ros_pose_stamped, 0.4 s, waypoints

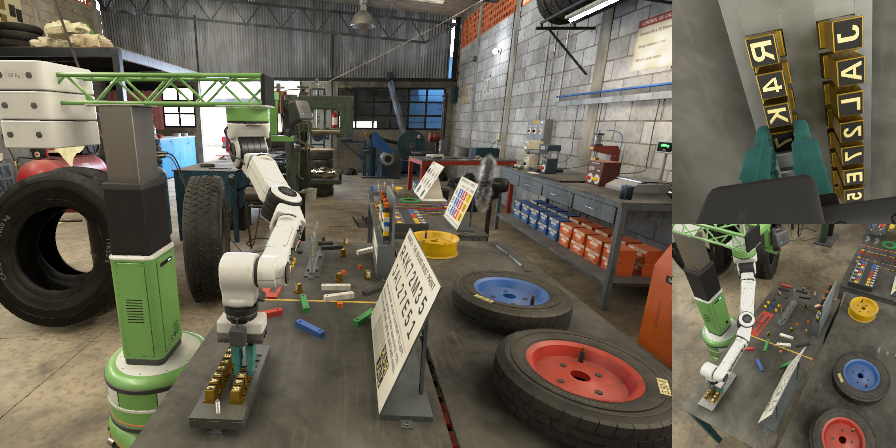R 470 -632 66, 0 0 -100, -100 -1 0, 17. Base. Camera 703 -1382 588, -5 97 -25, 100 5 1
pose: {position: {x: 0.4700, y: -0.6317, z: 0.0662}, orientation: {x: -0.709, y: 0.705, z: -0.001, w: 0.001}}
gripper: {position: 0.0174}
base: {forward: 0.0000, left: 0.0000, turn_left: 0.000}

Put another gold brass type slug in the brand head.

pose: {position: {x: 0.4704, y: -0.6318, z: 0.0658}, orientation: {x: -0.710, y: 0.705, z: 0.000, w: 0.000}}
gripper: {position: 0.0324}
base: {forward: -0.0001, left: 0.0001, turn_left: 0.000}
